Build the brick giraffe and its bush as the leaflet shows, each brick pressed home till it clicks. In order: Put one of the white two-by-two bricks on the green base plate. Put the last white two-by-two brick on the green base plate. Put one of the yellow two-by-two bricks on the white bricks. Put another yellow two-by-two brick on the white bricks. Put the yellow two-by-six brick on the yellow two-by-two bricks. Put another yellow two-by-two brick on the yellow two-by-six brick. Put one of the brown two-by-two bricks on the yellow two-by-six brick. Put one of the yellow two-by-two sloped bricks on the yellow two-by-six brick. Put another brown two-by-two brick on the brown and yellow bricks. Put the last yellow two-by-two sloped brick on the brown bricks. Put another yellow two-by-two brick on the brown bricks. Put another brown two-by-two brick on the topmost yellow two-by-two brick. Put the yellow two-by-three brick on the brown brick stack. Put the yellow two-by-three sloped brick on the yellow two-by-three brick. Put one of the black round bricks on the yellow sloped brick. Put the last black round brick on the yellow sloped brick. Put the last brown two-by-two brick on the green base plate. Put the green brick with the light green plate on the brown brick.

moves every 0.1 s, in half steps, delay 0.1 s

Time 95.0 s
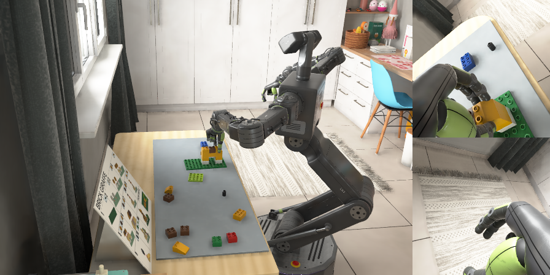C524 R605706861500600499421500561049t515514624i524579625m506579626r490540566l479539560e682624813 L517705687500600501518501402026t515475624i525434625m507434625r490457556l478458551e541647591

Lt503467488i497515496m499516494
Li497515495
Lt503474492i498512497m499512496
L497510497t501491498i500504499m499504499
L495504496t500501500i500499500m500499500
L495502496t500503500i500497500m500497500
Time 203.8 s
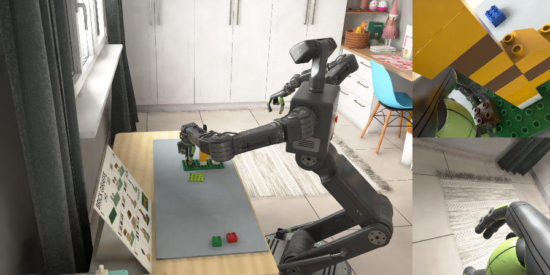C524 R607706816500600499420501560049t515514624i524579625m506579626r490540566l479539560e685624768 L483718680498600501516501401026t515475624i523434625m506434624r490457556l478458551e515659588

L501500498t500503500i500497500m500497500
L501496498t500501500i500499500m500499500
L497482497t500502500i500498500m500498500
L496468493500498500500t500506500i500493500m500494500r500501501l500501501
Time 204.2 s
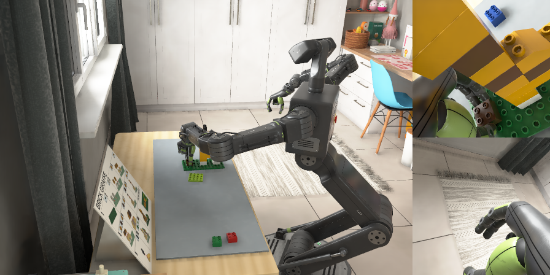C524 R606706816500600499420501560049t515514624i524579625m506579626r490540566l479539560e685624768 L483718680499600500516500401031t515477624i523432625m506431625r490457556l478458551e515659588

L500460471500492500500i500492500m500493500r500500503l500500503
L508456444500486500500r500501504l500502505
L516460419500478500500m500497500r500502507l500501503e532472420
L518468405500470500500l501502505e544472409
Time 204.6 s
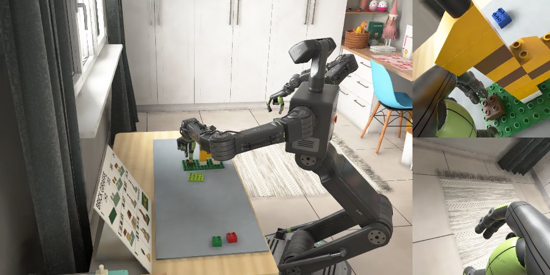C524 R606706816500600498420501560049t515514624i524579625m506579626r490540566l479539560e685624768 L484709671499600500524500403044t515483624i523424625m506424625r490458560l478459555e519654576

L519474399501468498500r500501504e551476411
L520478397501468498500r500500502l501501503
L520480397500468500500r500500502l500500502
L520484397500468500500
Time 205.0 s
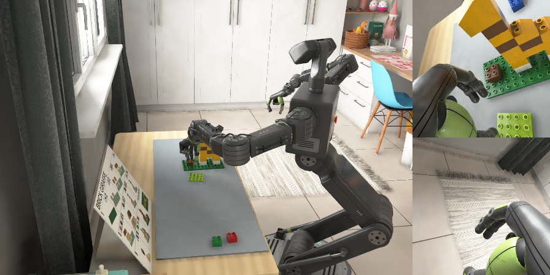C524 R606706816500600498420501560049t515514624i524579625m506579626r490540566l479539560e685624768 L488704649499600500547501412045t515483624i523423625m506424625r490460565l479461559e532650557

L520488397499468498500
L520490396499468498500
L519490395498468499500
L518492397500468500500
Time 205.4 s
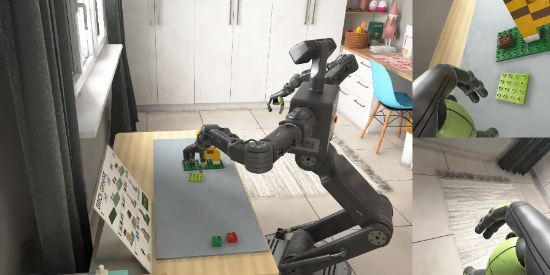C524 R607706816500600499420501560049t515514624i524579625m506579626r490540566l479539560e685624768 L493701627499600500567501426045t515484624i523423625m506424625r490460566l478461560e551647543

L518496397501468498500
L518498397499468498500
L518500397499468498500
L518502397500468500500e592494477
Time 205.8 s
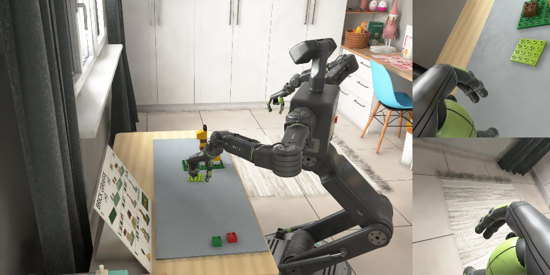C524 R607706816500600499420501560049t515514624i524579625m506579626r490540566l479539560e685624768 L497700604499600500583500444045t515484624i523423625m506424625r490460566l478461560e571645535

L518504397500468500500
L517504399500468500500
L518508397499468498500
L518510397499468498500e566496501
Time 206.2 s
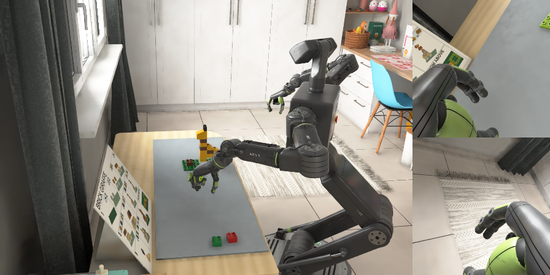C524 R607706816500600499420501560049t515514624i524579625m506579626r490540566l479539560e685624768 L502701581499600500594501466045t515484624i523423625m506424625r490460566l478461560e590643532

L518514397498468499500e562500504
L518516397500466500500e559498505
L517520399500466500500e548496506
L517524401500468500500e536498506
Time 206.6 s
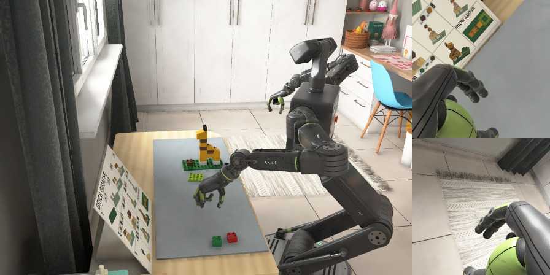C524 R607706816500600499420501560049t515514624i524579625m506579626r490540566l479539560e685624768 L506704559500600500600500491045t515484624i523423625m506424625r490460566l478461560e602642533

L516532405498476499500e530500505
L515538413498482499500e520502504
L512540437e508508502
L506534464
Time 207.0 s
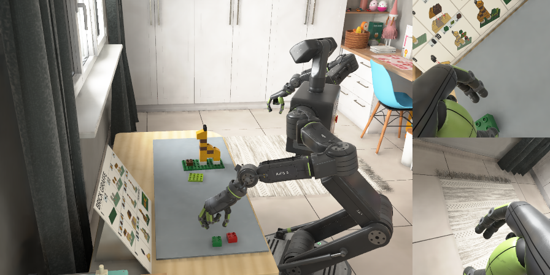C524 R607706816500600499420501560049t515514624i524579625m506579626r490540566l479539560e685624769 L510712539500600500600500508045t515484624i523423625m506424625r490460566l478461560e606643534

L500520485
L499506498
hold
hold
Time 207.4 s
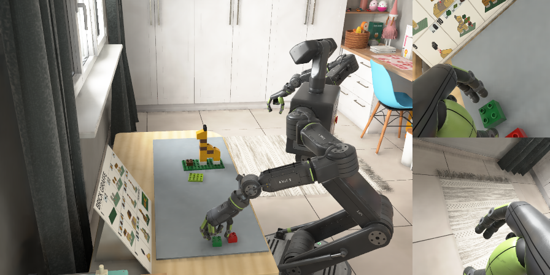C524 R607706816500600499420501560049t515514624i524579625m506579626r490540566l479539560e685624768 L511716536500600500600500507045t515484624i523423625m506424625r490460566l478461560e606644534

hold
hold
L497498503
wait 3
L498514499
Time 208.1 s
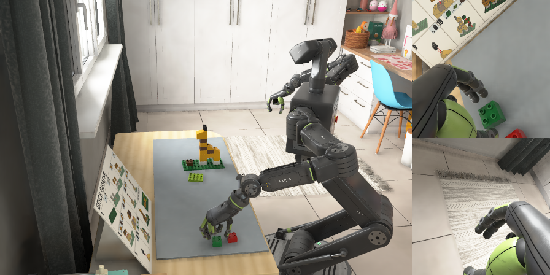C524 R607706816500600499420501560049t515514624i524579625m506579626r490540566l479539560e685624768 L511716536500600500600500508045t515484624i523423625m506424625r490460566l478461560e606643534

L498526499500498500500t500494500i500506500m500505500
L498520499t500488500i500512500m500511500
L498508499m500511500
L498500499t500496500i500502500m500501500
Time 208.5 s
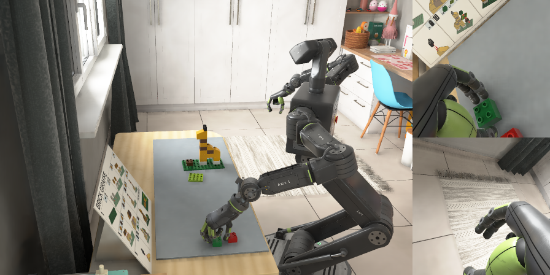C524 R607706816500600499420501560049t515514624i524579625m506579626r490540566l479539560e685624768 L511719536500600500600500508030t515476624i524431626m506431625r490460566l478461560e605644534

L500496500t501485496i499506498m500504498r500500498l501500498
L500486500t503471490i498512496m500511495r500500497
L498472501t504466486i498518494m500517493l501500497
L495458509r500500497
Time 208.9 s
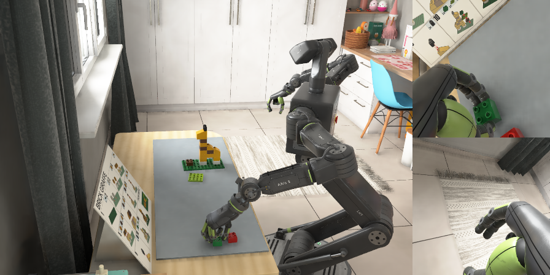C524 R607706816500600499420501560049t515514624i524579625m506579626r490540566l479539560e685624768 L511717536500600500600500508026t515473624i523432625m506431625r490460564l479461558e605643534

L495452515t504466486i498521493m499519493r500500497l501500497e510496503
L497468512
Li497520493r500500497l500500498
Lt503468487i497518494m499517493l500500498
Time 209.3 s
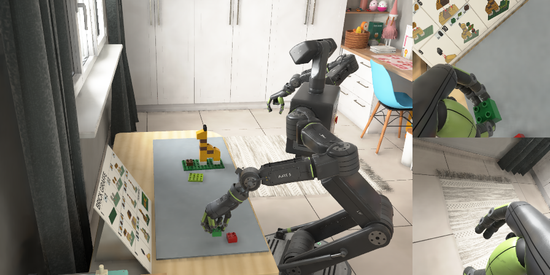C524 R607706816500600499420501560049t515514624i524579625m506579626r490540566l479539560e685624768 L510710538500600500600500508025t515473624i524433625m506432625r490460561l480461555e607643534

Lt503470489i498517495m499515494r500499497l500500498
Lt503472490i499516495m499514495l500499498
Lt502474491i499515496r500499498
L497492512500504500500t502475492i498514496m500513496l500499499
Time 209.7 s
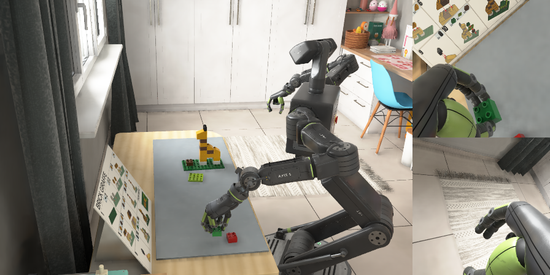C524 R607706816500600499420501560049t515514624i524579625m506579626r490540566l479539560e685624768 L510710538500600500600500508026t515473624i524433625m506432625r490459558l479460552e607643534

L494480527500508500500t502476492m500512495r499499499l500499499
L492474548500518500500t502477492i498513496
L489474566501528498500t502477493m499511496l500499499
L486476575501534498500t502476492r500499499
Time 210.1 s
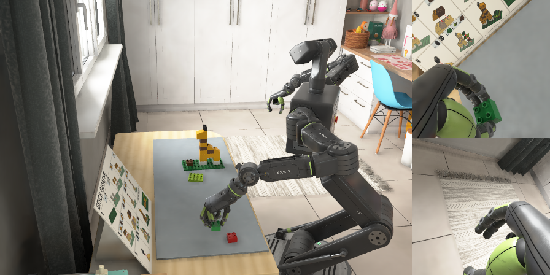C524 R607706816500600499420501560049t515514624i524579625m506579626r490540566l479539560e685624768 L509706545500600500600500498026t515474624i524433625m506432625r490458557l478459551e605641534

L484478581502538501500t503473491i498514496m499513495
L484482581502538501500t503472490r500499499e470510495
L486484581500538500500i498515495m500514494e464512496
L486486581500536500500t503471489e462510495
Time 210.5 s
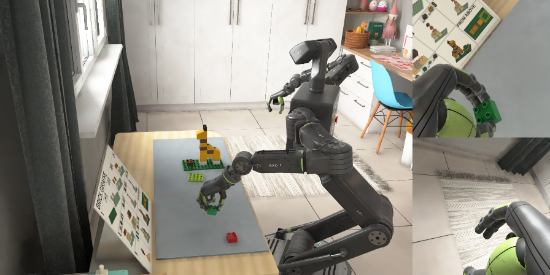C524 R607706816500600499420501560049t515514624i524579625m506579626r490540566l479539560e685624768 L506702562500600500596500471026t515473624i523433625m506432625r490457556l478458551e598642533

L486490581502536501500
L484492581502538499500
L484494581501538498500t503470488i498516495m499514494
L484496581500536500500t503470489
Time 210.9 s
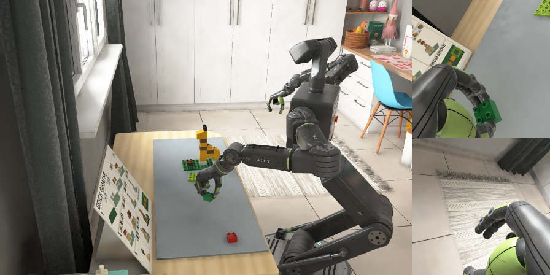C524 R607706816500600499420501560049t515514624i524579625m506579626r490540566l479539560e685624769 L503699580500600500584500445026t515473624i523433625m507433625r490457556l478458551e587644532

L486498583502536501500
L486498583502536501500t503471489i499515495
L484500581500536500500
L484502581500538500500t503472490i498514496m500513495
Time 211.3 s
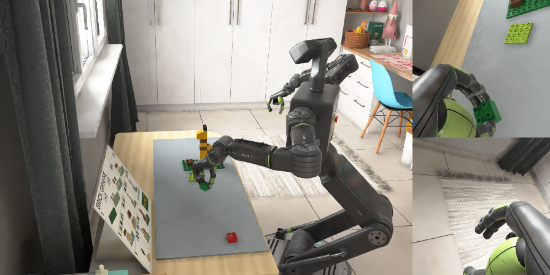C524 R607706816500600499420501560049t515514624i524579625m506579626r490540566l479539560e685624768 L500699598500600500565500424026t515474624i524433625m506433625r490457556l478458551e572645534

L486504581502538499500
L486508581502536499500t503473491i498514496
L486510581500536500500
L484512581500536500500t502474491i499514496m499512496
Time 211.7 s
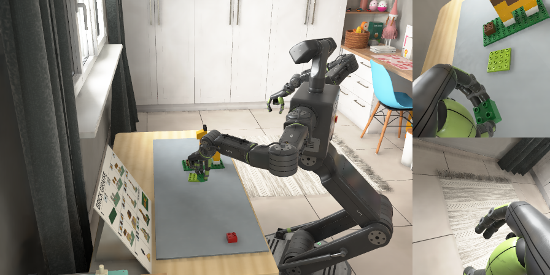C524 R607706816500600499420501560049t515514624i524579625m506579626r490540566l479539560e685624768 L497700616501600501542500409026t516474624i524433625m507433625r490457556l478458551e554647541

L485514579502536501500
L487518580502536501500
L487520580500538500500e424508559
L486528577500534500500
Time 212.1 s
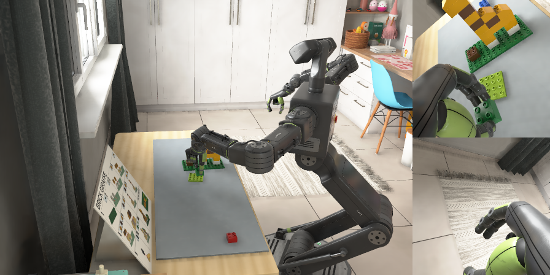C524 R607706816500600499420501560049t515514624i524579625m506579626r490540566l479539560e685624768 L495704634501600501515500401026t515473624i524433625m506432625r490457556l478458551e537649552

L486534575502530501500
L490540562502522501500
L494540540
L498530520
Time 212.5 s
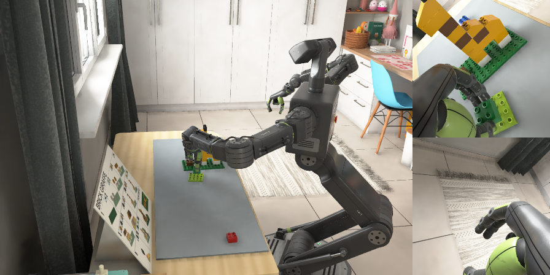C524 R606706816500600499420501560049t515514624i524579625m506579626r490540566l479539560e685624768 L492712649501600501495501400026t515473624i524433625m506432625r490457556l478458551e527653564

L498514506
L500502500500500500500
Lt503475492i498513496
hold
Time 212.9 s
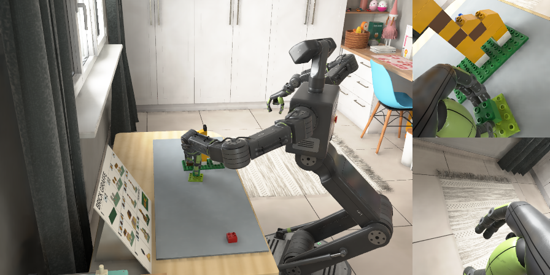C524 R606706816500600499420501560049t515514624i524579625m506579626r490540566l479539560e685624768 L492715651501600501495501400026t515473624i524433625m506432625r490457556l478458551e526654565

hold
L499500498
L499500496
hold
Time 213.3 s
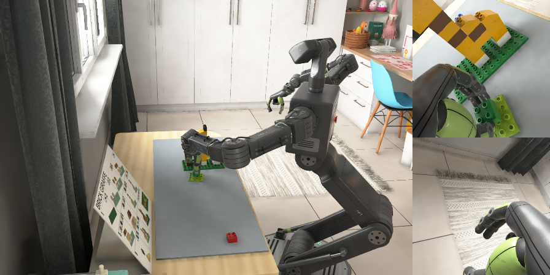C524 R606706816500600499420501560049t515514624i524579625m506579626r490540566l479539560e685624768 L492715651501600501495501400026t516474624i524433625m506433625r490457556l478458551e527654564

Lt503474491m499512495
hold
hold
L499504498501500502500t503471489i498515495m500514494
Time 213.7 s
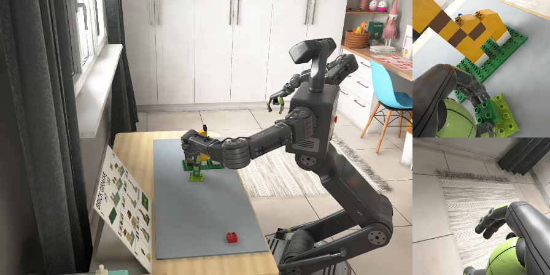C524 R606706816500600499420501560049t515514624i524579625m506579626r490540566l479539560e685624768 L492715650501600501495501400026t516474624i524433625m506433625r490457556l478458551e527654564

L495510496t503470489
L495512496501500502500
L498508499
L498502499
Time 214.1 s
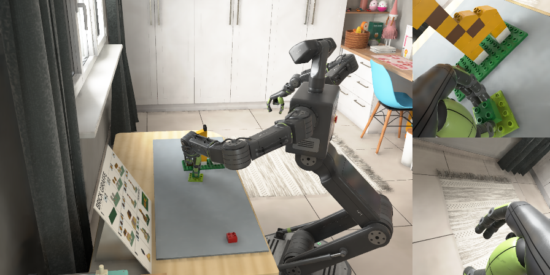C524 R606706816500600499420501560049t515514624i524579625m506579626r490540566l479539560e685624768 L491717650499600501495501400026t516474624i524433625m507433625r490457556l478458551e527655564

hold
L499502498
L500502494t502471490i498514496m499513495
L503502497
L506502502
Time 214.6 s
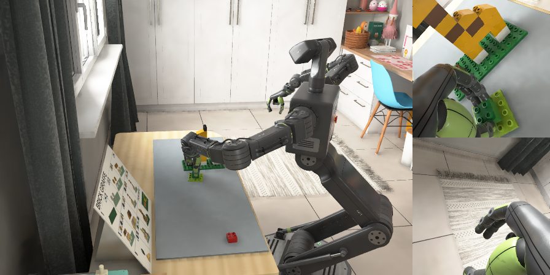C524 R607706816500600499420501560049t515514624i524579625m506579626r490540566l479539560e685624768 L491717650499600501495501400026t516474624i524433625m507433625r490457556l478458551e527655564

L501502504
L497502503
L496502501
L499506498t503472490
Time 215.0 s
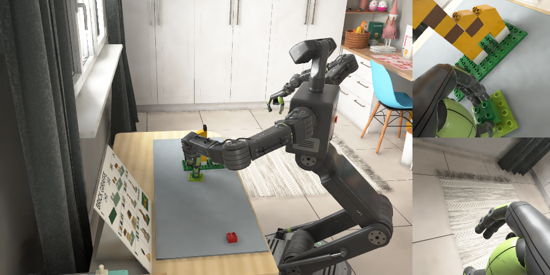C524 R607706816500600499420501560049t515514624i524579625m506579626r490540566l479539560e685624768 L491717650499600501495501400026t515474624i523433625m507433625r490457556l478458551e527655564

L499514496
L499522496
L499522498
Lt503470489m499514495
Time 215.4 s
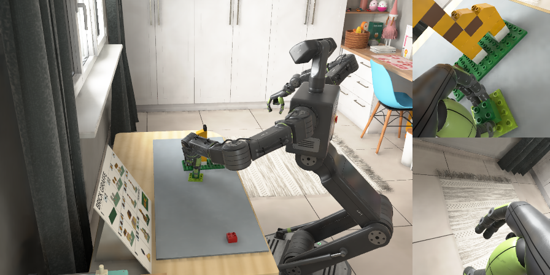C524 R607706816500600499420501560049t515514624i524579625m506579626r490540566l479539560e685624768 L491718650499600502495502400026t516474624i523433625m507433624r490457556l478458551e527655564

Li498515495
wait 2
L501506498t503469488m499515494
L501494498
L501482498t504468487i499516495e501486496
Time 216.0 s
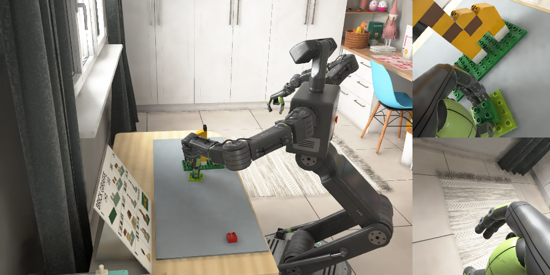C524 R607706816500600499420501560049t515514624i524579625m506579626r490540566l479539560e685624768 L491718650499600501495501400026t515473624i523433625m506433625r490457556l478458551e527655564

L498470499
L498458499t503469488
L500454500
L498468499t502471489i498515496m500514495
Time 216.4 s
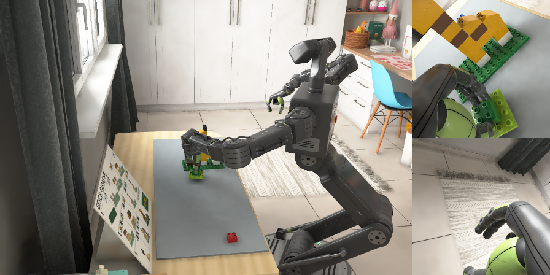C524 R606706816500600499420501560049t515514624i524579625m506579626r490540566l479539560e685624768 L491711650499600502495501400026t516473624i524433625m506433625r490457556l478458551e527652563

L499488498t502472490i498514496m500513495
hold
Lt502474491i498513496m499512495
L499496502t502476492
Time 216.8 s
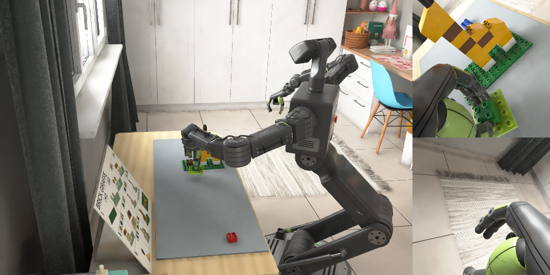C524 R606706816500600499420501560049t515514624i524579625m506579626r490540566l479539560e685624768 L491708650499600501495501400026t516473624i524433625m506432625r490457556l478458551e527652563

L493482508500498500500i498512496
L486466519500494500500m500511496
L474456540500488500500
L460456563498486499500t502473491i499513496m500512495
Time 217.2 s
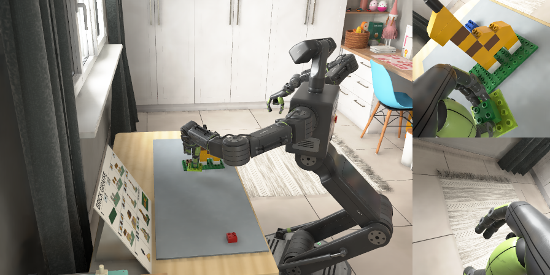C524 R606706816500600499420501560049t515514624i524579625m506579626r490540566l479539560e685624768 L489703653499600501498501400026t516474624i524433625m506433625r490457556l478458551e525650567

L454470578498484499500t502472490i499514496m499514495e456482572
L455494583500482500500t502471490i498515496e461490574
L468524578500484500500e469506570
L486546569500486500500e476510562
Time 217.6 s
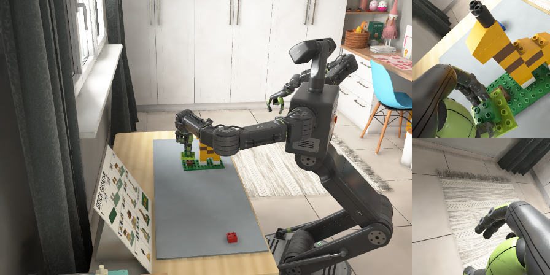C524 R606706816500600499420501560049t515514624i524579625m506579626r490540566l479539560e685624768 L480699670500600501511501401026t515473624i524433625m505433625r490457556l478458551e516648583

L503548545499490502500e487510538
L515536521501494502500t502473491i499514496m500513495e496514513
L515518506
hold
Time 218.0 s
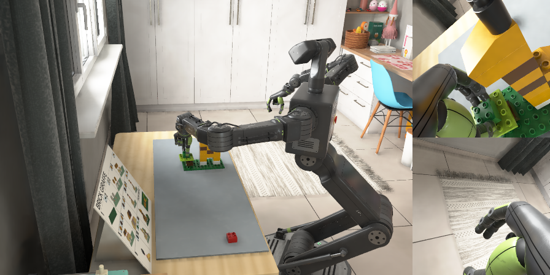C524 R606706816500600499420501560049t515514624i524579625m506579626r490540566l479539560e685624768 L481708679500600500517500401026t515474624i524433625m505433625r490457556l478458551e514651588

Lt502474491i498513496m500512495
L501500498
hold
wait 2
L507502498
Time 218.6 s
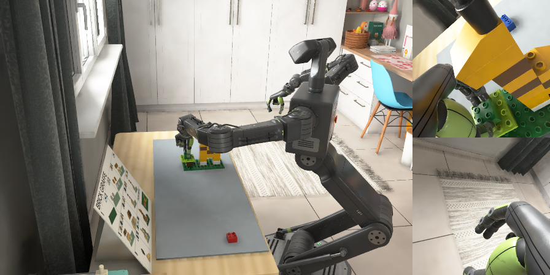C524 R606706816500600499420501560049t515514624i524579625m506579626r490540566l479539560e685624768 L481709679499600501517501401026t515474624i523433625m506433625r490457556l478458551e514651588

L513504498
L513504498
L507504498
L502504499
